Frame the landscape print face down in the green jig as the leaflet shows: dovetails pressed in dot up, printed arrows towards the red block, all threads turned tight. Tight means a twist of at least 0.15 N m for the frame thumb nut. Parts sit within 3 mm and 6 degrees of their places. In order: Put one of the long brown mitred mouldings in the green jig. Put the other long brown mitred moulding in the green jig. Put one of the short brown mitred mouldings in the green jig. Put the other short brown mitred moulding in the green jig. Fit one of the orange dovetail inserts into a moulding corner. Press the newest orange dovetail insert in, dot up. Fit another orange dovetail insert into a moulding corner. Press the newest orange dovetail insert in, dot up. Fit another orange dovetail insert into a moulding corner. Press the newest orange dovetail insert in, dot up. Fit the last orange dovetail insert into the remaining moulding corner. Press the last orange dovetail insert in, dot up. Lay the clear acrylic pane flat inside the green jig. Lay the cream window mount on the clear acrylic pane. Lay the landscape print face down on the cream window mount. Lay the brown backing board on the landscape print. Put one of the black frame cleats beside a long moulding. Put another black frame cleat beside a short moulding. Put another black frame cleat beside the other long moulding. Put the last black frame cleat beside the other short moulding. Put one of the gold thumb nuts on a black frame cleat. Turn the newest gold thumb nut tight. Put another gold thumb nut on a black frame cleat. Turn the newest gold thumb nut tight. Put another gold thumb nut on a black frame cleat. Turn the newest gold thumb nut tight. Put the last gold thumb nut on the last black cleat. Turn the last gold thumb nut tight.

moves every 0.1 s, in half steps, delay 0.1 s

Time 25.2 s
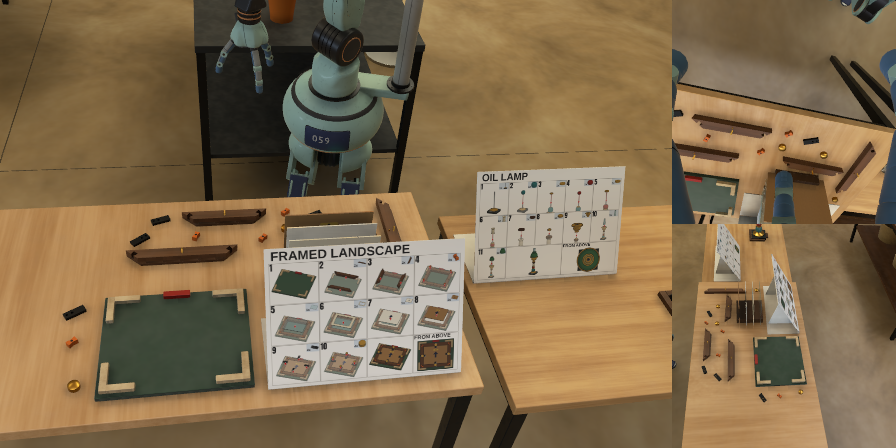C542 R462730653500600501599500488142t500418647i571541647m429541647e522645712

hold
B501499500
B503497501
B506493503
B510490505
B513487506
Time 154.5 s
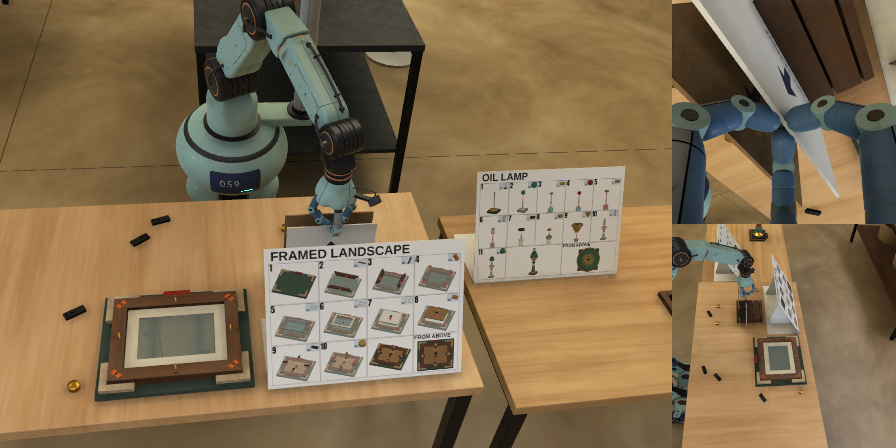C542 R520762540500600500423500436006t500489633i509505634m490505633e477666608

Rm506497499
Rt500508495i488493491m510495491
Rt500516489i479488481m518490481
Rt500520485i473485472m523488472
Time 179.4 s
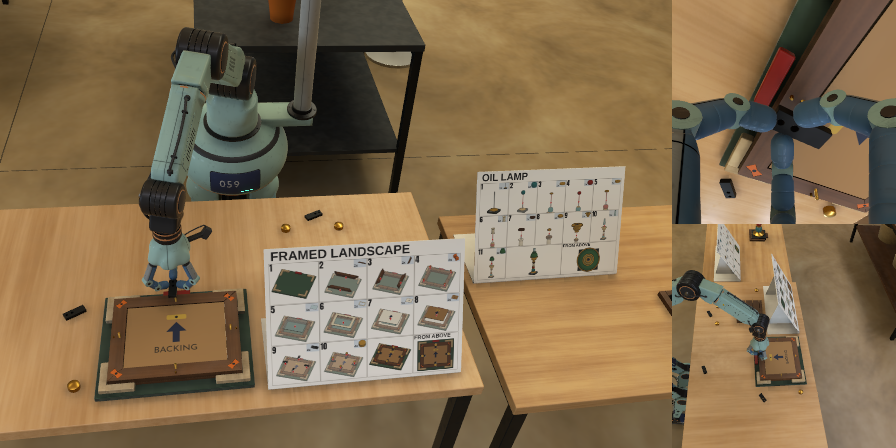C542 R433785509500600501514501401017t500485631i516507633m485507633e443683585

hold
hold
hold
Ri489499494
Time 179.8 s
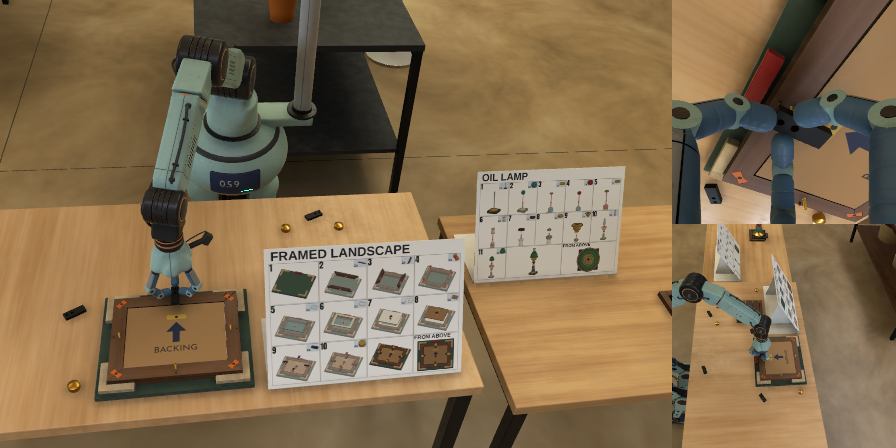C542 R434788508500600501517501401017t500485631i516507633m485507633e444685584

R500504500
R499510501499502501500
R499512501t500501500
R500510500
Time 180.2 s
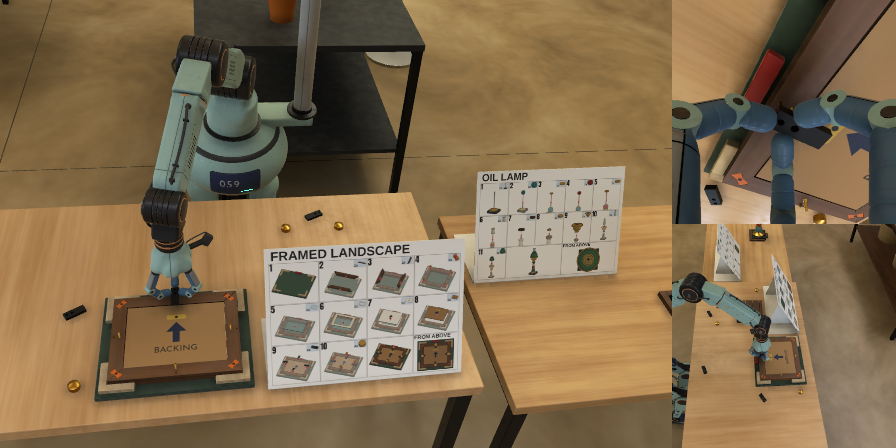C542 R434789508500600500516500401017t500485631i516508633m485507633e444685584

R501512501
R501512501
R500512500
R499510499m511499494
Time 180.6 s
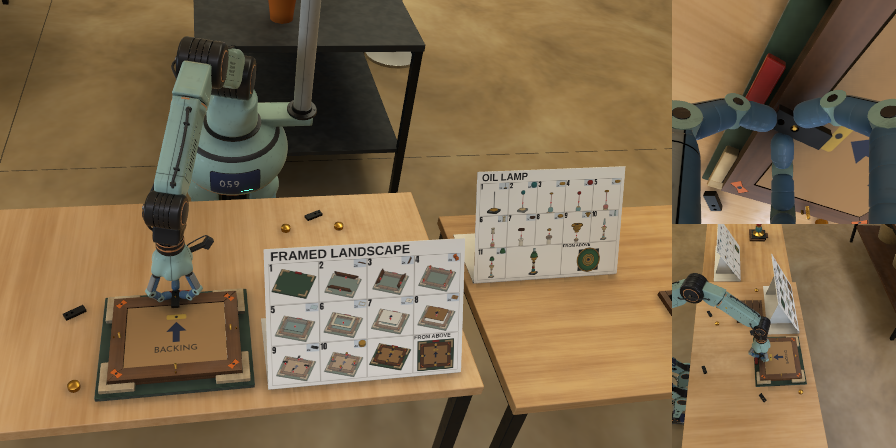C542 R434791508500600500516500401017t500485631i516508633m485507633e444686583

R500506500
R500502500
hold
hold
Ri492498496m508498496
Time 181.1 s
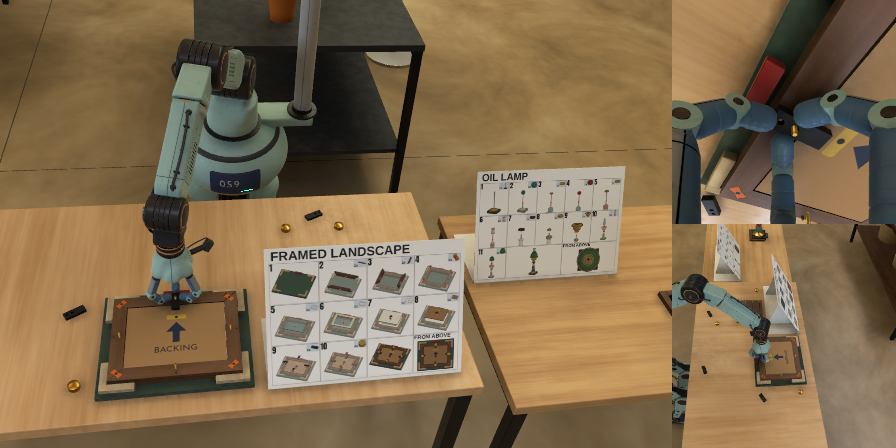C542 R434793508500600500516500401017t500485631i516508633m485507633e444687583

Rt500501500i497500499m503500499
Rt500499500i501501500m499501500
Rt500496500i503502500m497502500
Rt500494500i505503500m495503500
Rt500494501
Ri502502500m498502500
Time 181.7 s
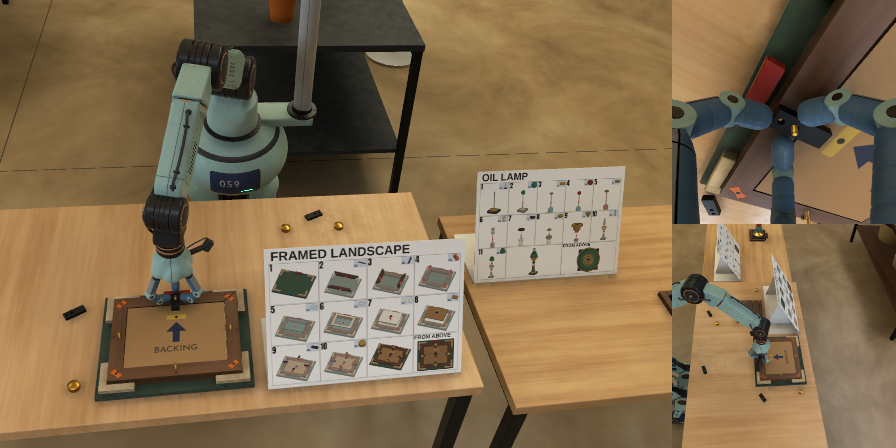C542 R434793508500600500516500401025t500481632i519510633m481510633e444687583

Rt500498501
hold
Rt500499500
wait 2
R499480501
R499460507500502500500t500499500m499501500
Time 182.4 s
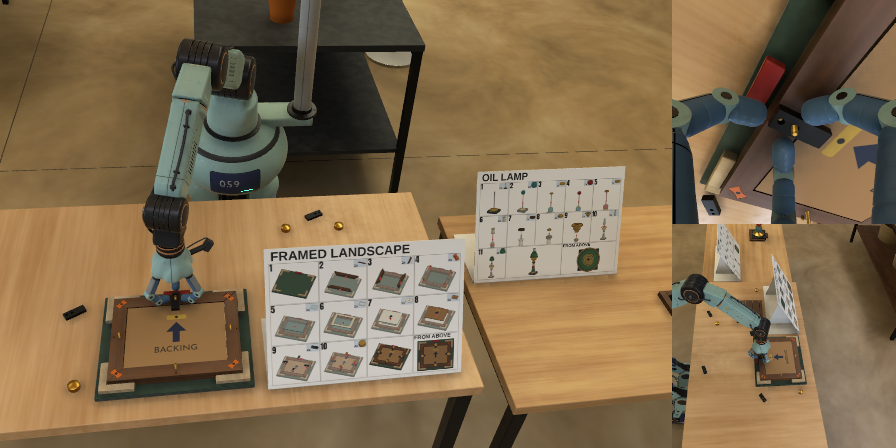C542 R434793508500600500516500401029t500477632i520511633m480511633e444687583

R494462525500512500500
R488474548500524500500
R478488580501540499500
R469500606501552499500
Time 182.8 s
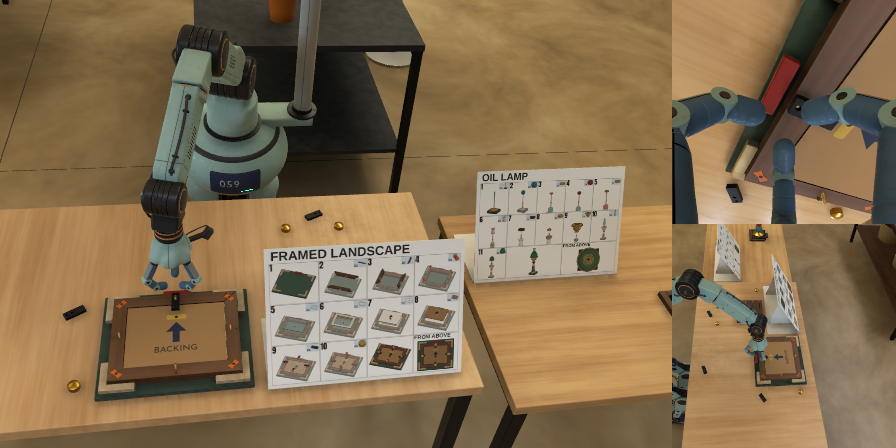C542 R432786513500600500506500400031t500477632i520511633m479512633e443679588

R466506620500558500500
R468508624500560500500
R466510626503560500500
R465510624503560500500
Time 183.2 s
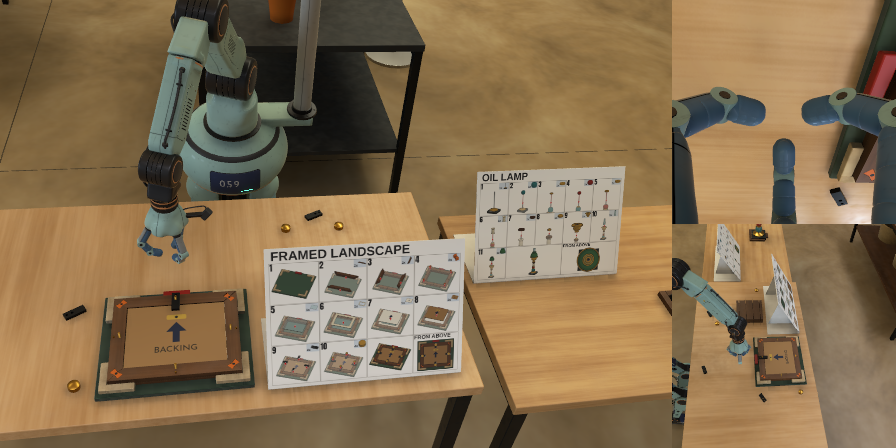C542 R426786539500600499465499406031t500477632i520511633m479512633e442665602

R465512624503560500500
R466514623503560500500
R471514610501554499500
R475514592501544499500
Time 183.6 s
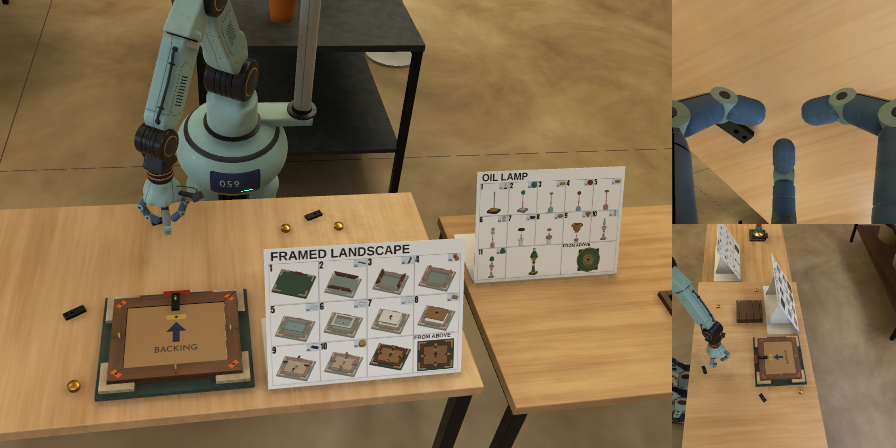C542 R418789566500600500426500432031t500477632i520511633m479512633e440657615

R482520562501530501500
R491526534501516501500
R496518513501506501500
hold
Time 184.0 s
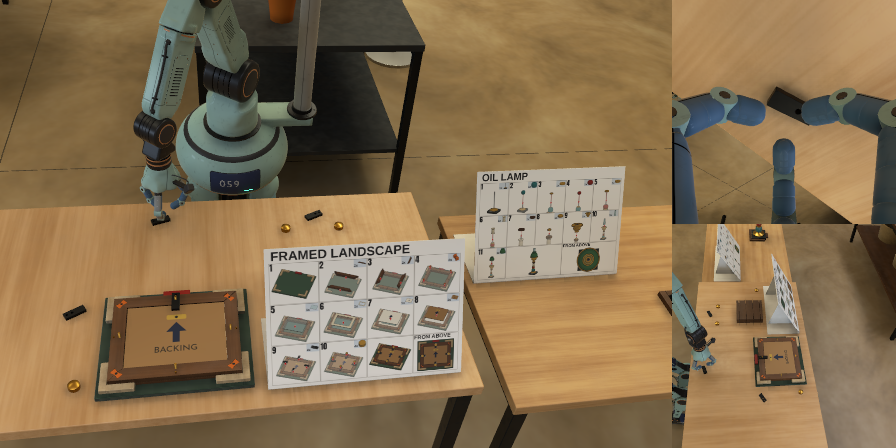C542 R414793581500600500412500452031t500476632i520511633m479512633e438655619

hold
hold
R501516499
R501532499
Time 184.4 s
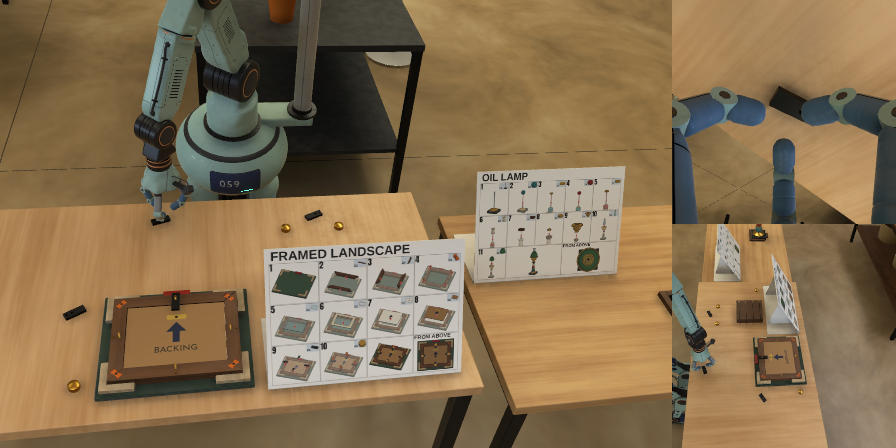C542 R414794581500600500412500453031t500476632i520511633m479512633e438656618

R500532500
R500526500
R500514500
hold
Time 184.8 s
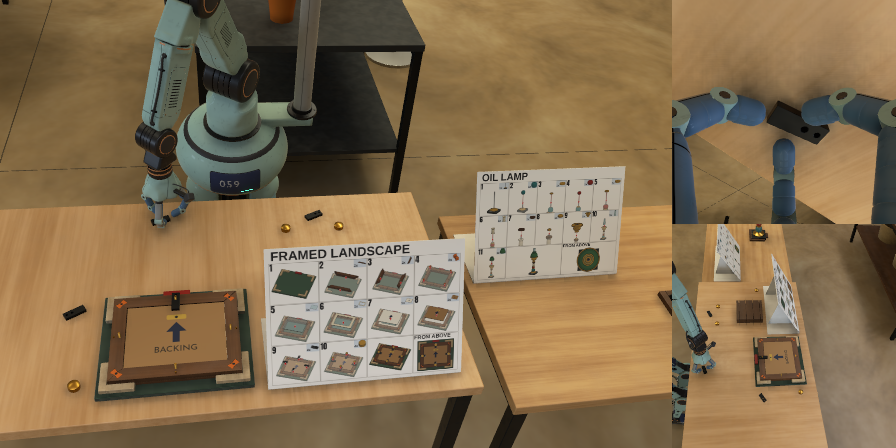C542 R414800581500600500412500453031t500476632i520511633m479512633e435659613

R500500500
Rt500505501i495498500m505497500
Rt500505501
Rt500505500i495497500m505497500
Rt500504499i495497499m505497499
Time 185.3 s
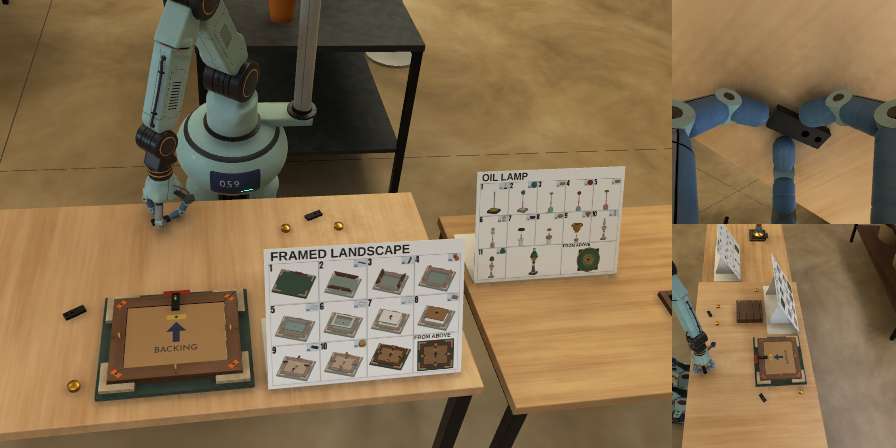C542 R414801581500600500412500453024t500480633i517510633m482510633e435659612

Rt500504500i495497500m505497500
Rt500499500i499500499m502500499
Rt500501498i495498496m505498496
Rt500503496i492496494m508496494
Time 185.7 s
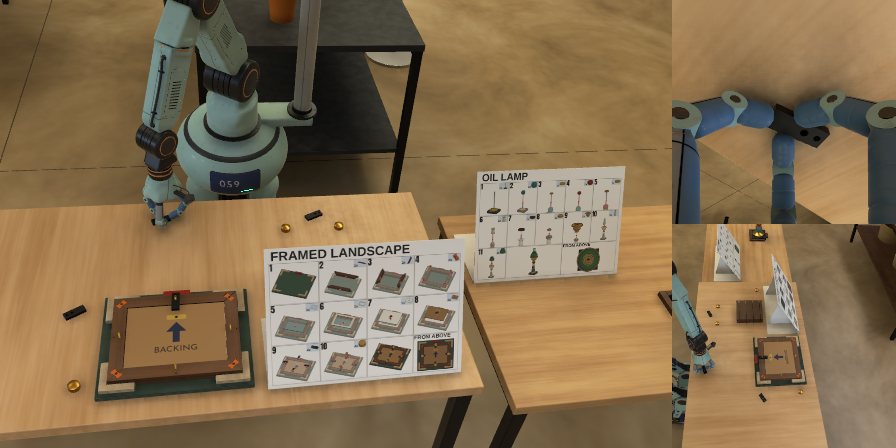C542 R414801581500600500412500453019t500482633i515508634m484508634e435659613

Rt500505496i490495493m510495493
Ri490496494m510496494
Rt500504498
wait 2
R501480499500498500500t500503499
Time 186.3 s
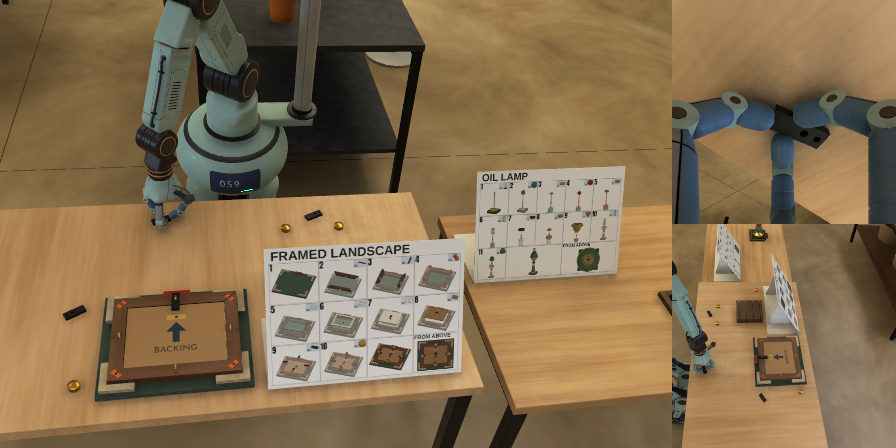C542 R414801581500600500412500453018t500483631i515507633m484508633e435659612

R504460493500492500500
R514460472500474500500
R527470445501454499500
R540478421501434499500i490497494
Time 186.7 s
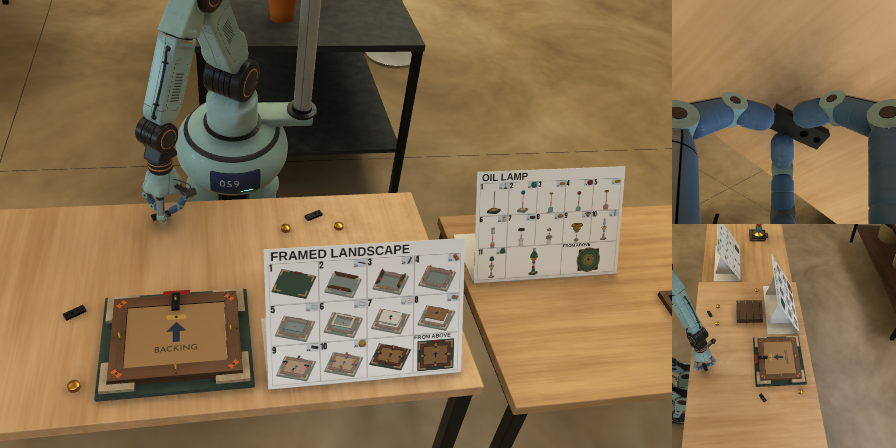C542 R416794579500600500417500445018t500483632i515507633m484507633e438656617

R547484409500422500500m511497494
R550488403500418500500
R550488400500416500500
R550490403499416499500i489498494
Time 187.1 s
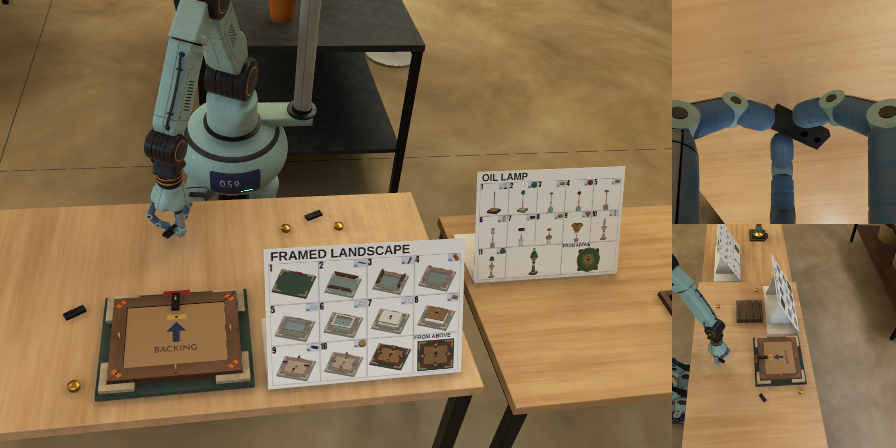C542 R425790559500600501459501409018t500484632i515507633m484507633e442659611

R552490401499416499500m511498493
R550490403499416499500
R550490403499416499500
R549490401499416499500
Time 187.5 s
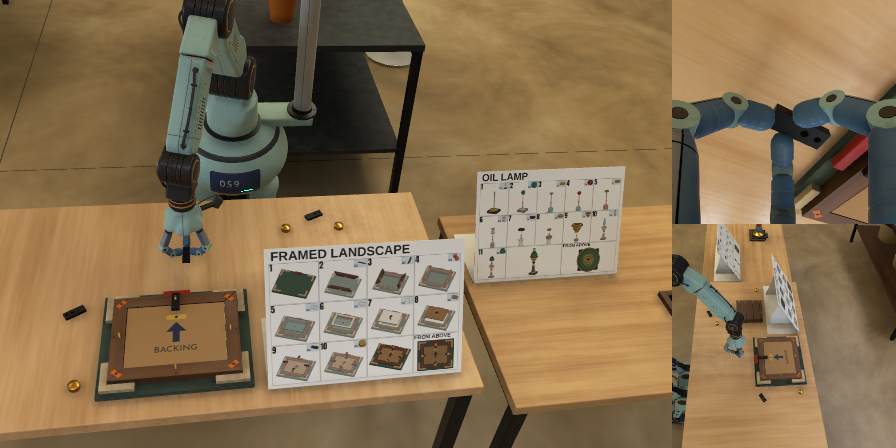C542 R436788538500600501522501402018t500484632i515507633m484508633e446666601

R550492400499416499500t500502499
R550492403499416499500
R550492403497416500500i489498493
R550494403497416500500
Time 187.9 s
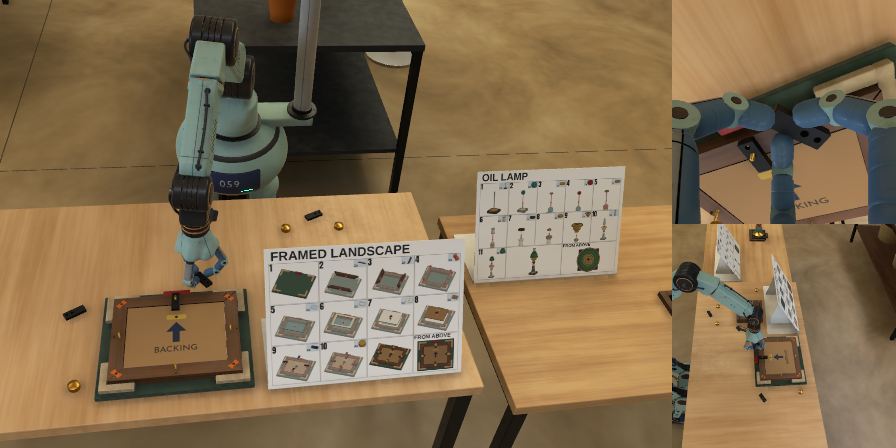C542 R447786516500600501576501435018t500484632i515507633m484508633e450678589

R550494403499416499500
R546496410499422499500
R539502423497436500500
R527510445497454500500t500501500
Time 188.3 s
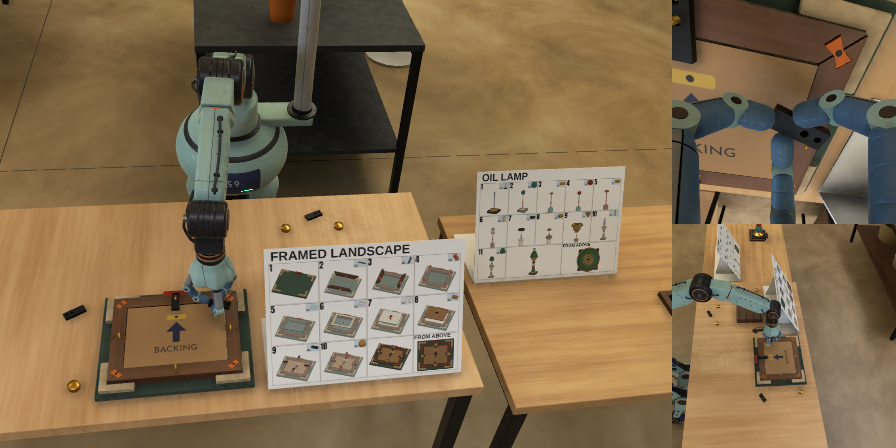C542 R458785495500600502600500492018t500484632i515507633m484508633e454696577

R516518468497474500500
R506514486497488500500
hold
hold
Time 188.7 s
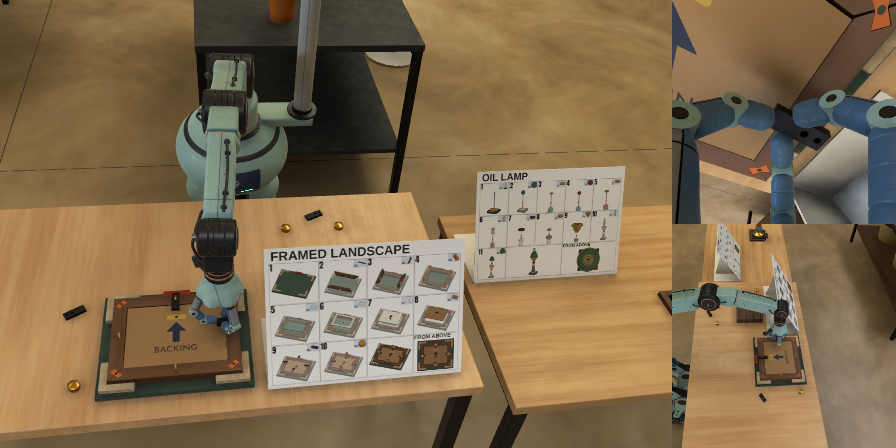C542 R462788487500600501599500516018t500484632i515507633m484507633e456709572

R500500500m512498493
R501504499499500507500i488499493
R503510500496500513500
R503512500496502510500
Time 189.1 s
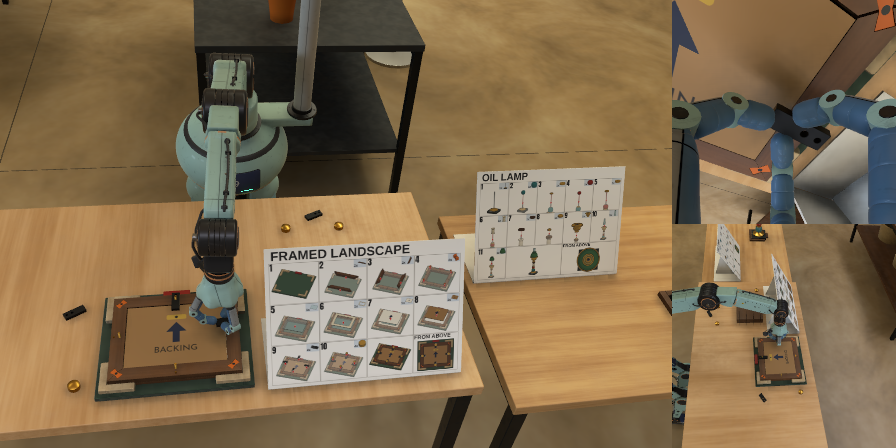C542 R462788487498600500599502516018t500484632i515507633m484507633e457709572

R500510500
R500512500
R500512500
R500510500
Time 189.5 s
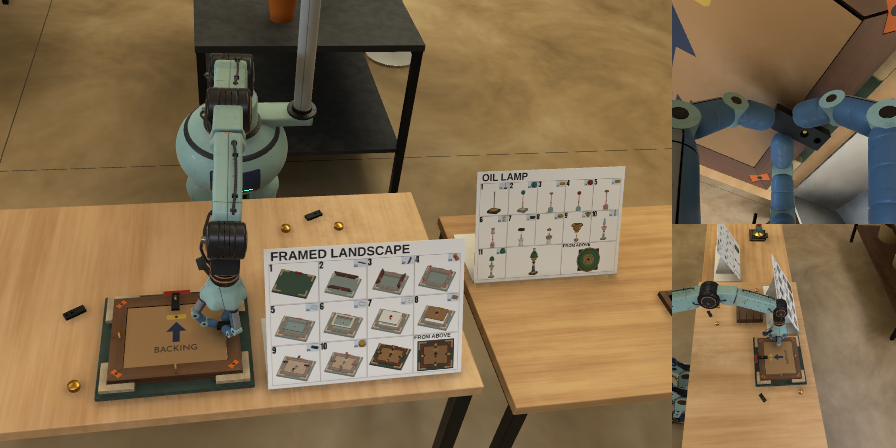C542 R462791487493600498599507515018t500484632i515507633m484507633e459708573

R500510500
hold
hold
hold
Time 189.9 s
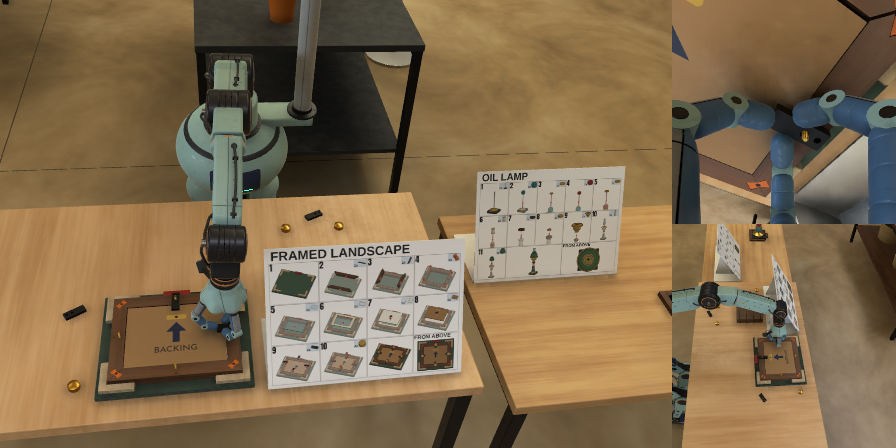C542 R462793487493600498599507515018t500484632i515507633m484507633e459709572

Rt500501500i494500497m506499497
Rt500500499i499500500m501500500
Rt500498500i502501500m498501500
Rt500495500i504502500m496502500
Rt500494501i505503500m495503500
